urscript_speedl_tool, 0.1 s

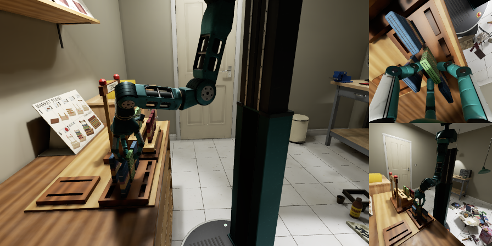R -214 347 671, 0 100 0, 52 0 -85, 36, tips 0 -26 153, 21 12 153, -25 15 153. Base. Camera 472, -1 32 95, 100 3 0

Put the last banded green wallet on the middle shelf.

speedl(in_tool([0.000, 0.000, 0.000, 0.00, 0.00, 0.00]), a=5)
rq_move(234)
set_thumb([0.000, 0.000, 0.000])
set_index([-0.049, -0.022, -0.009])
set_middle([0.000, 0.000, 0.000])
set_base([0.000, 0.000, 0.00])
